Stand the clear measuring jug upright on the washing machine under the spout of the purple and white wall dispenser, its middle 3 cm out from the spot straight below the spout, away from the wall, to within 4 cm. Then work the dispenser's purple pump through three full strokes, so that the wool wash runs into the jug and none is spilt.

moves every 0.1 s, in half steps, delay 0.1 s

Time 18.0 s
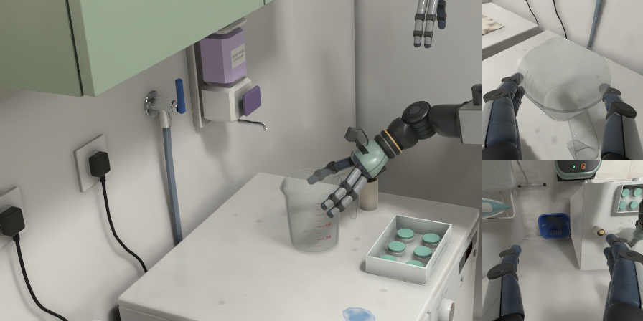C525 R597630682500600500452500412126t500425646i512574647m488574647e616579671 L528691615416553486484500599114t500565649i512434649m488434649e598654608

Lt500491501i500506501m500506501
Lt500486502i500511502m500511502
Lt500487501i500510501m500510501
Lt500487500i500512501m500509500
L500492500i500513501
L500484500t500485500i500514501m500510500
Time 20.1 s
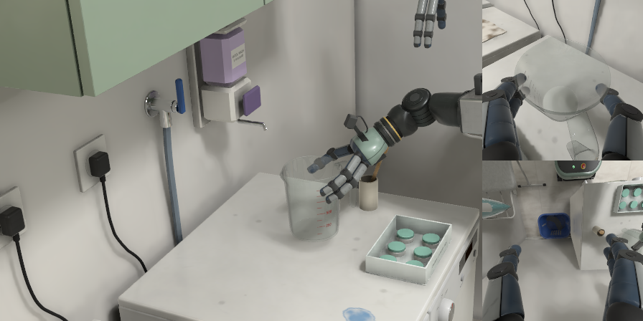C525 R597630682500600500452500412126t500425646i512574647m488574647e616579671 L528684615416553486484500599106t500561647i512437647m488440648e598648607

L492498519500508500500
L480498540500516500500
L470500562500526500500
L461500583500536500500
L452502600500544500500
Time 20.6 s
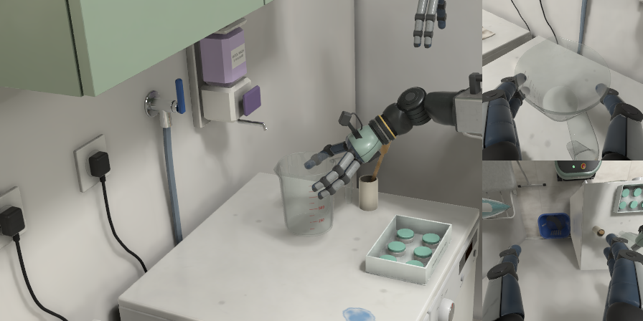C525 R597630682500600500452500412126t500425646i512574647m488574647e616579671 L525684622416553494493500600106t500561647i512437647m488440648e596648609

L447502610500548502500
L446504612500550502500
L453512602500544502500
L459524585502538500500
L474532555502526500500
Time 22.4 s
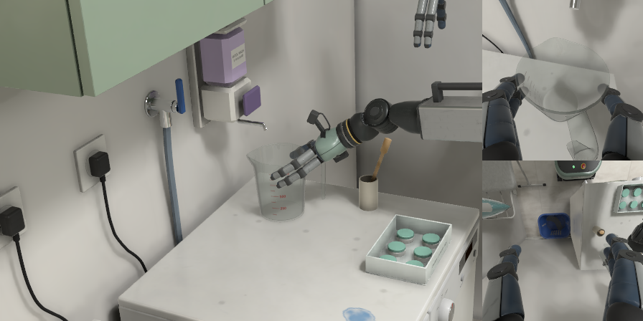C525 R597630682500600500452500412126t500425646i512574647m488574647e616579671 L512691649420553527531500595113t500565646i512433647m488436648e581654617

Li500496500m500494499
hold
hold
hold
L508494497
L517486494m500499500
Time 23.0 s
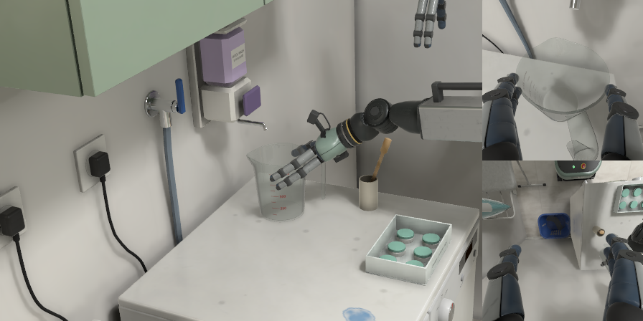C525 R597630682500600500452500412126t500425646i512574647m488574647e616580671 L512691649420553527531500595126t500575645i512426647m488427647e581654617

L535472488
L552456482t500498500i500501500m500501500
L568436479500504500500t500491503i500507502m500507502
L574418480500508500500t500496500i500504500m500505500
L556404498500520500500t500497499i500503499
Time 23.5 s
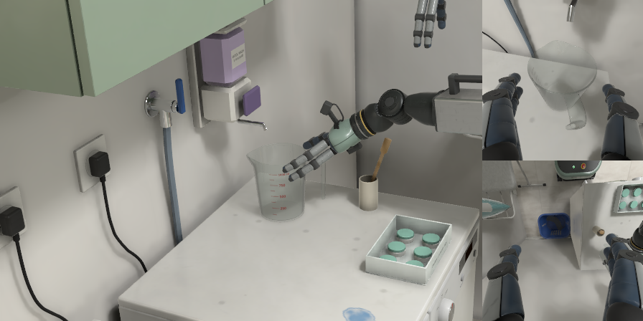C525 R597630682500600500452500412126t500425646i512574647m488574647e616580671 L521684646420553527532500595124t500570647i512430648m488430648e587650614

L528398519498530500500t500499499i500501499m500502499
L496398539498540500500t500497499i500503499m500503499
L475402549500544500500t500495502i500504501m500504501
L467412550500542500500t500482503i500514503m500513503
L467424546500538500500t500492500i500509500m500509500
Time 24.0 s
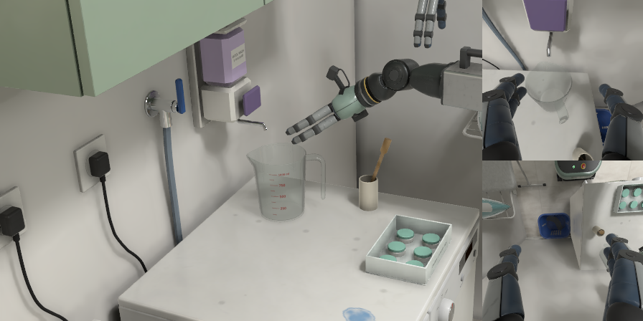C525 R597630682500600500452500412126t500425646i512574647m488574647e616580671 L524665651428554543552500586113t500565647i512435647m488435647e589634610

L474442535500530500500t500495498i500508499m500508499
L482460524500522500500t500499498i500505498m500505498
L492474515t500497499i500501499m500501499
Lt500500499i500501499m500501499
Lt500499500
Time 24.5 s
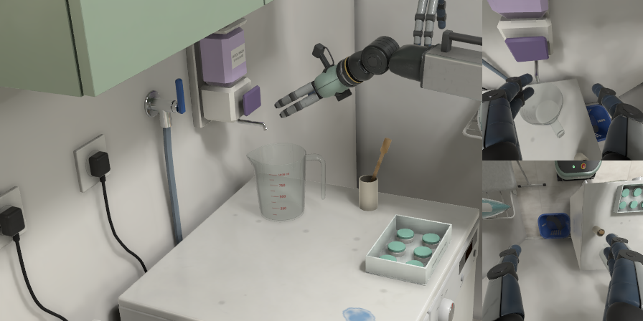C525 R597630682500600500452500412126t500425646i512574647m488574647e616579671 L520656658436554555565500576091t500555646i512446647m488446647e579625610

Lt500492500i500508500m500508500
Lt500499500i500501500m500501500
Li500499500m500499500
L498498500
L487498505
L471498513
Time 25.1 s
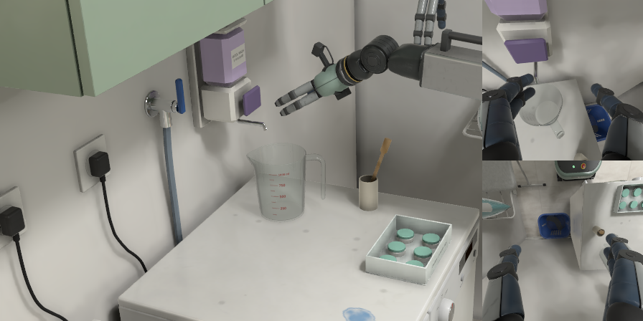C525 R597630682500600500452500412126t500425646i512574647m488574647e616579671 L520656658436554555566500576089t500554646i512448647m488448647e579624610

L456498523
L447496528
L451496527
L460498522
L472498517
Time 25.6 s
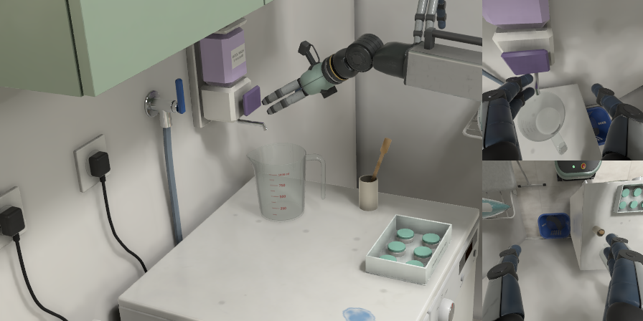C525 R597630682500600500452500412126t500425646i512574647m488574647e616579671 L512656662436554555566500576090t500554646i512447647m488448646e571624614

L477498513
L481498510
L483498508
L483498508
L483498510
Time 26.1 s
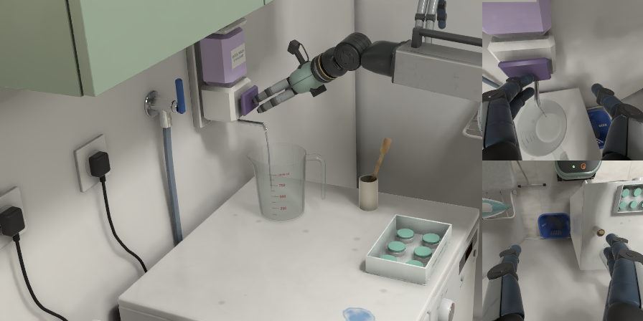C525 R597630682500600500452500412126t500425646i512574647m488574647e616579671 L507656664436554555565500576089t500554646i512448646m488448646e567624617

L483498510i500498500
L483498510
L483498512i500497501
L483498510i500496501
L483498510
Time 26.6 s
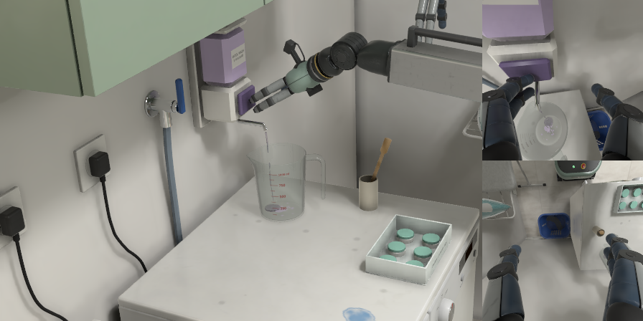C525 R597630682500600500452500412126t500425646i512574647m488574647e616579671 L505656665436554554564500577089t500554646i512449646m488448646e565624618

Li500495501
Li500494501
hold
Li500493501
L485498512i500492501
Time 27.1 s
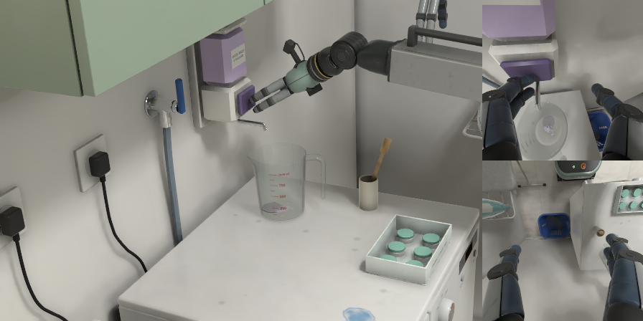C525 R597630682500600500452500412126t500425646i512574647m488574647e616579671 L505656665435554553563500577088t500554646i512450646m488448646e565624618

hold
Li500491501
Li500491501
Li500491501
L490498505i500490501
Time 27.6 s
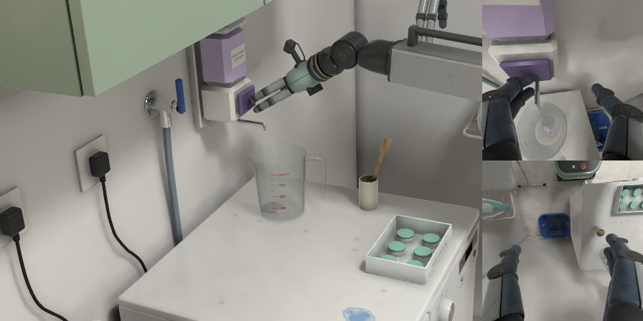C525 R597630682500600500452500412126t500425646i512574647m488574647e616579671 L505656665435554553563500578089t500554646i512449646m488448646e565624619

L498498500
L508500495
L519500488i500490500
L523500486i500491499
L521500486500504500500
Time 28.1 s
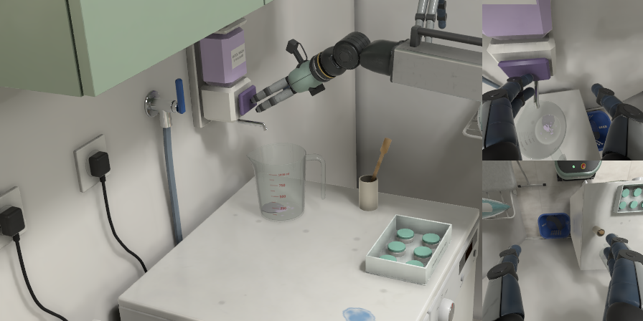C525 R597630683500600500452500412126t500425646i512574647m488574647e616579671 L507656665435554554564500577090t500554646i512447648m488448646e567624617

hold
L502498498i500497499
L494498503i500504500
L487498507i500507500
L483498508i500507500
